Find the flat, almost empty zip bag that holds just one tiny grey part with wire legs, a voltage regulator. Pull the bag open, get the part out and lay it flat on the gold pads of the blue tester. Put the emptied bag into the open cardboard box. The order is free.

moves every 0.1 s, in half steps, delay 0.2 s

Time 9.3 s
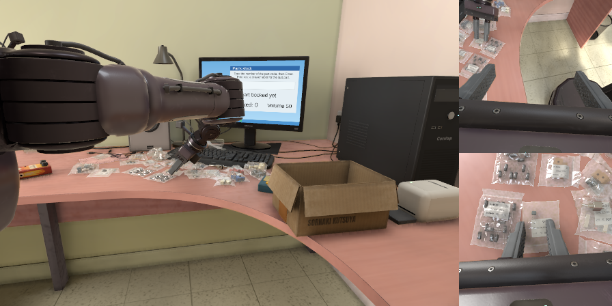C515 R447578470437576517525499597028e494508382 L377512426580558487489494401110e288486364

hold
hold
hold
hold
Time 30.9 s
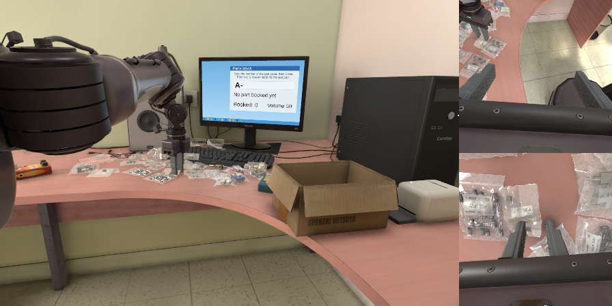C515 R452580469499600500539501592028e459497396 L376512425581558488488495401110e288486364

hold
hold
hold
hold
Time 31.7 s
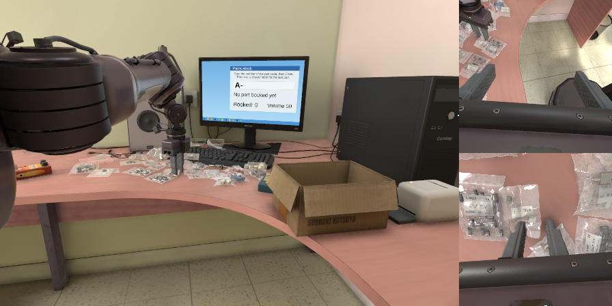C515 R452580469499600500539501592028e459497396 L376512425581558488488495401110e288486364

hold
hold
hold
R504534498
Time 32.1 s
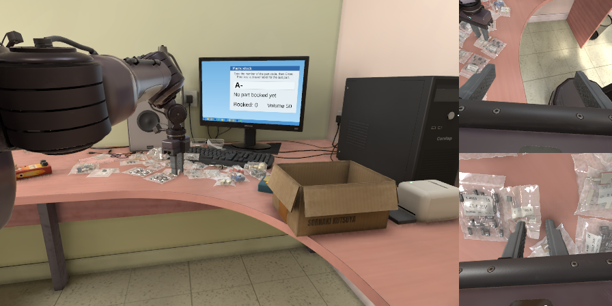C515 R452580469499600500539501592028e459497396 L376512425581558488488495401110e288486364

hold
hold
hold
hold
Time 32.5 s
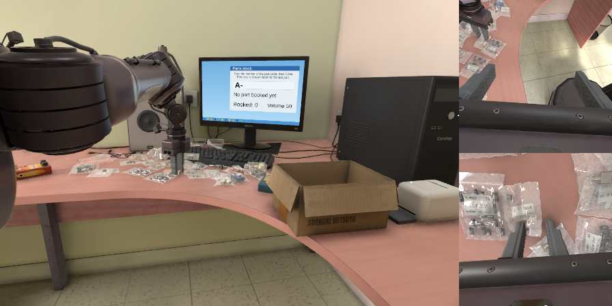C515 R452580469499600499539501592028e459497396 L376512425581558488488495401110e288486364

hold
hold
hold
hold
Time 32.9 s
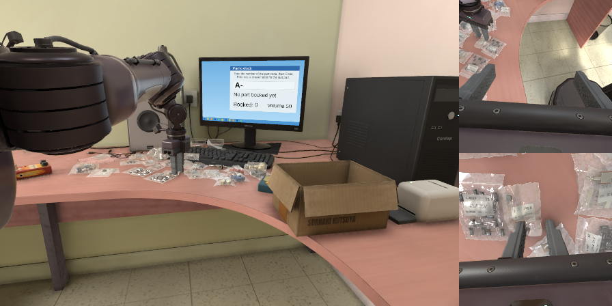C515 R452580469499600500539501592028e459497396 L376512425580558488488495401110e288486364

hold
hold
hold
hold
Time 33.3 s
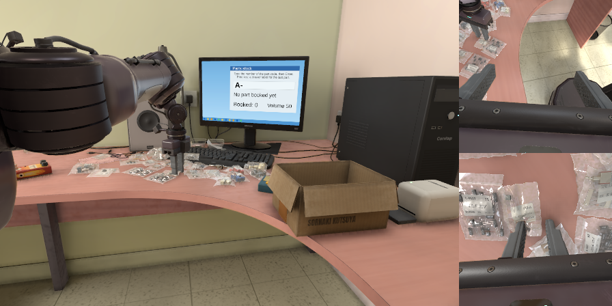C515 R452580469499600500539501592028e459497396 L376512425580558488488495401110e288486364

R504522496
R502510496
R502498498
R502488496502500502537
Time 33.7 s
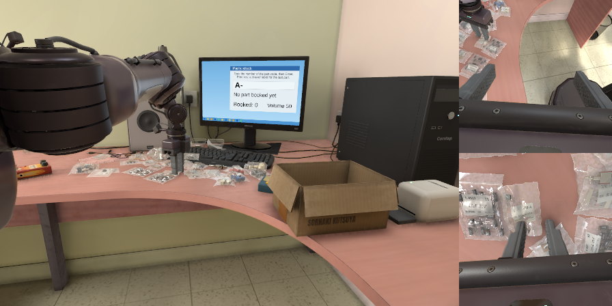C515 R453580469500600499539501592028e460497395 L376512426580558487489494401110e288486364

R503482490508500515500
R504476486515500528500
R506474487516500534500
R504478486514500534500
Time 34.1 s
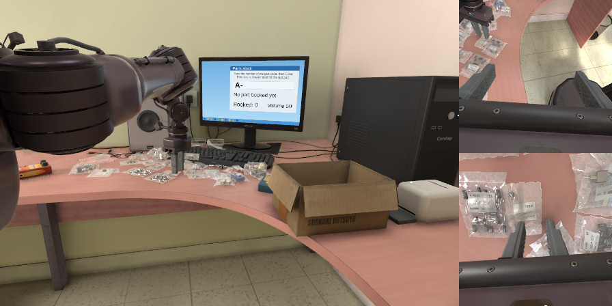C515 R453576468485599506539500592042e474493392 L377512426580558487488495401110e288486364

R501478488514500534500
R501478488514500534500
R501486490510500521500
hold
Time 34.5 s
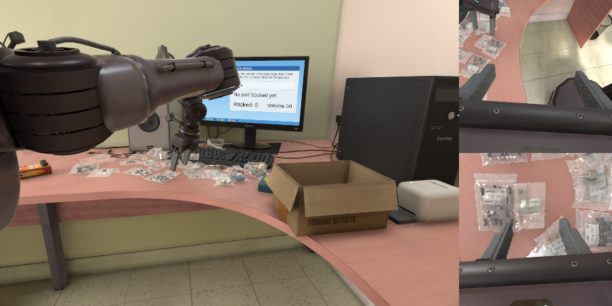C515 R454571466464592515539500592065e494495381 L377512426580558487489494401110e288486364

hold
hold
hold
R500498498
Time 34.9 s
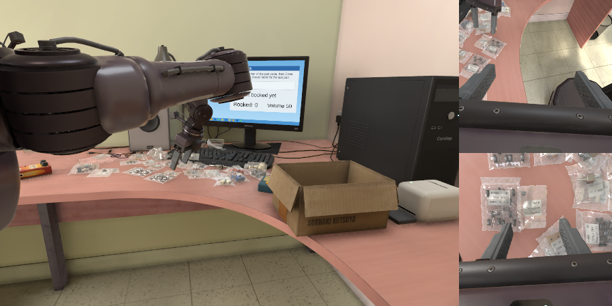C515 R454571465461591517539500592065e496496380 L377512426580558487489494401110e288486364

R500498500
hold
hold
hold
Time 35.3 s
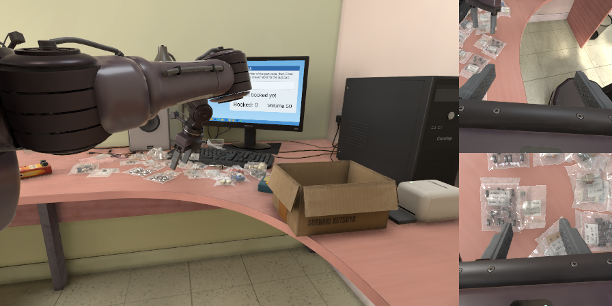C515 R454571466461591517539500592065e496496380 L377512426580558487488494401110e288486364

R496500500500500500460
R476506513498500498460
R455514527498500496460
R446516532499500494500
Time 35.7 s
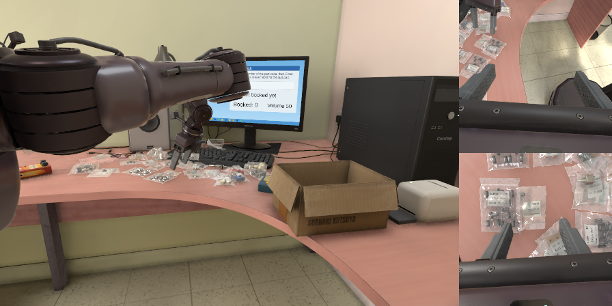C515 R452572467462591516539500592065e493496382 L377512425580558487489494401110e288486364

R450514529499500494500
R464514518498500496465
R479512510
R490510503
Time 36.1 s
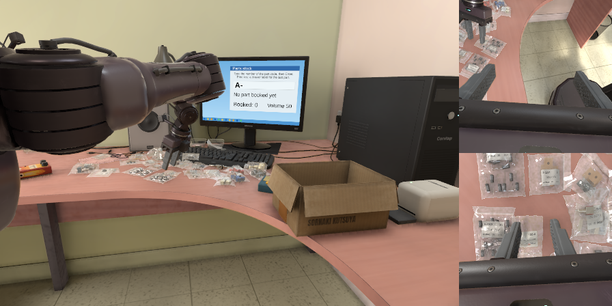C515 R441576474465593514538500592026e480497390 L377512426580558487489494401110e288486364

R494512499
R498512498
R500510498
R500506498
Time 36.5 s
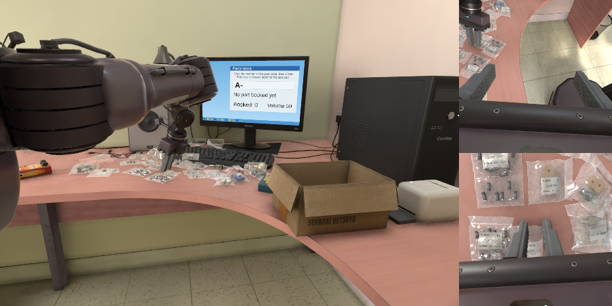C515 R440579475465593514539500592020e478499391 L377512426580558487488494401110e288486364

R500506496500500500497
R500506496500500498496
R500504496500500498490
hold
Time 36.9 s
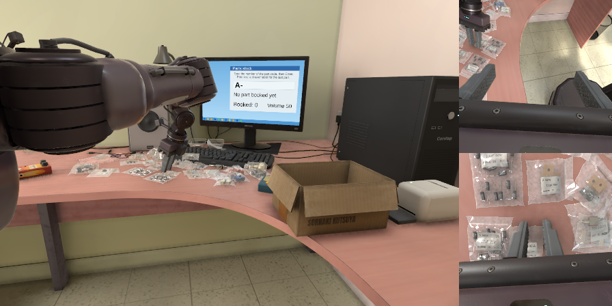C515 R440579475465593514539500592020e478499391 L377512426580558487489494401110e288486364

R500504498500500500510
hold
hold
hold
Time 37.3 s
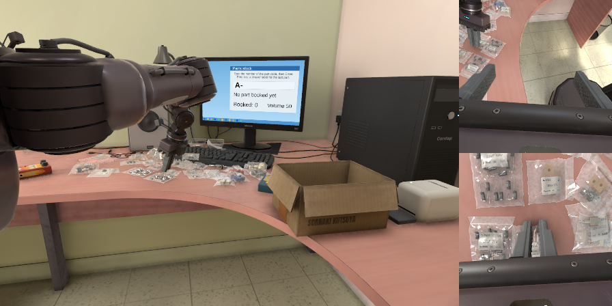C515 R440579475465593514539500592009e478499391 L377512426580558487489494401110e288486364

hold
hold
hold
hold
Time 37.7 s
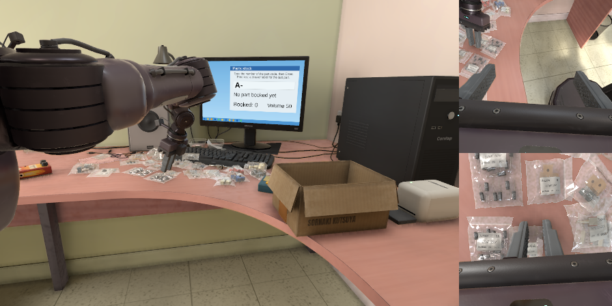C515 R440579475465593514539500592019e478499391 L377512426580558487488494401110e288486364

hold
hold
hold
hold
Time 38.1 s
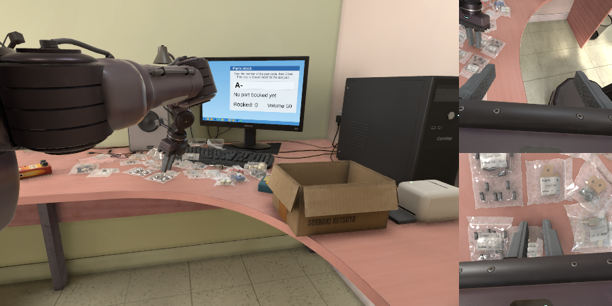C515 R440579475465593514539500592019e478499391 L377512426580558487488494401110e288486364

hold
hold
hold
hold
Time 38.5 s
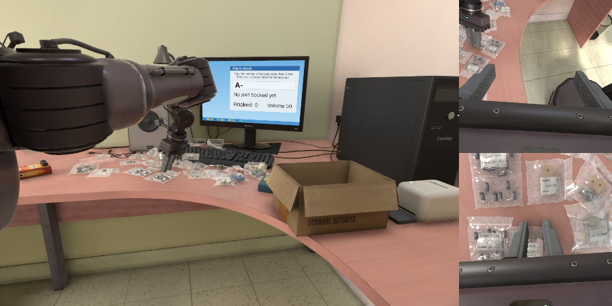C515 R440579475465593514539500592019e478499391 L377512426580558487489494401110e288486364

hold
hold
hold
hold
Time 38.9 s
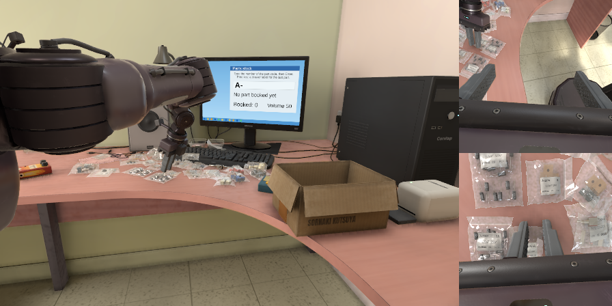C515 R440579475465593514539500592019e478499391 L377512426580558487489494401110e288486364

hold
hold
hold
hold
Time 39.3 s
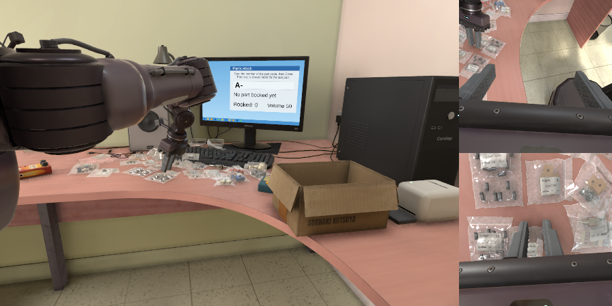C515 R440579475465593514539500592019e478499391 L377512426580558487489494401110e288486364

hold
hold
hold
hold
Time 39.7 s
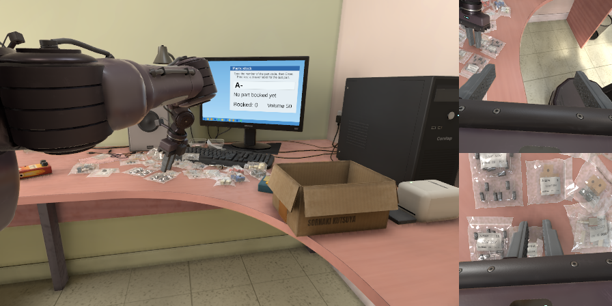C515 R440579475465593514539500592019e478499391 L377512426580558487489494401110e288486364

hold
hold
hold
hold
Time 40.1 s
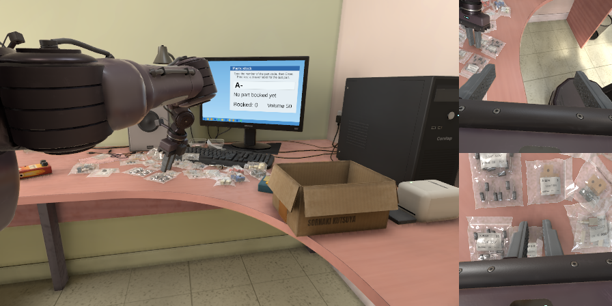C515 R440579475465593514539500592019e478499391 L377512426580558487488494401110e288486364

hold
hold
hold
hold
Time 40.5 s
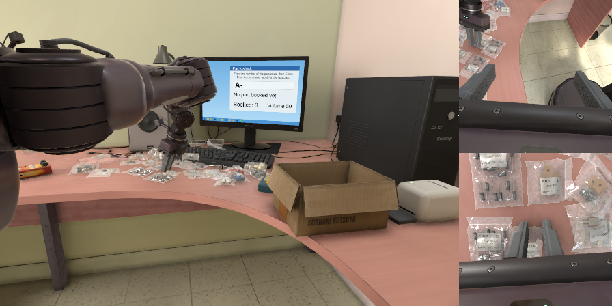C515 R440579475465593514539500592019e478499391 L377512426580558487489494401110e288486364

R501506494500500500490
R500506496500500500490
R500504496500500498490
hold
